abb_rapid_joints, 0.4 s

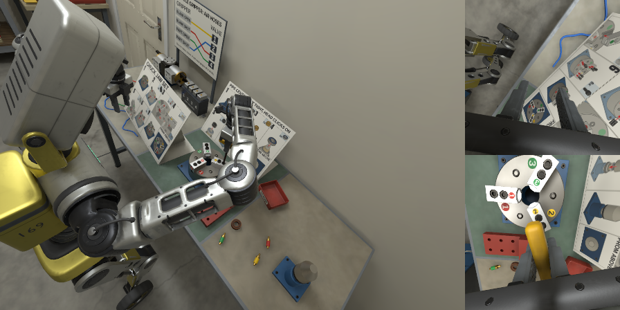R joints 113 26 -107 76 -68 89 121, 519 -143 216, 0 0 -100, 97 26 0, 17. L joints 109 73 -88 130 108 -102 -10, 309 270 212, 0 0 -100, 94 35 0, 43. Torso joints 427. Base. Camera 54 -445 820, 57 33 -75, 69 -69 21
T_ROB_R: MoveAbsJ [113.1,26.3,-107.4,75.7,-68.5,88.9,121.3], vmax, fine, tool0;
T_ROB_R: g_MoveTo 17.5;
T_ROB_L: MoveAbsJ [109.3,73.0,-87.9,130.4,107.7,-101.9,-9.9], vmax, fine, tool0;
T_ROB_L: g_MoveTo 42.9;
Set_torso [427.0];
Set_base [0.0,0.0,0.0];

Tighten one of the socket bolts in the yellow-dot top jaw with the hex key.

T_ROB_R: MoveAbsJ [114.0,26.0,-107.4,75.1,-67.6,89.5,131.3], vmax, fine, tool0;
T_ROB_R: g_MoveTo 0.3;
Set_base [0.1,0.0,0.0];
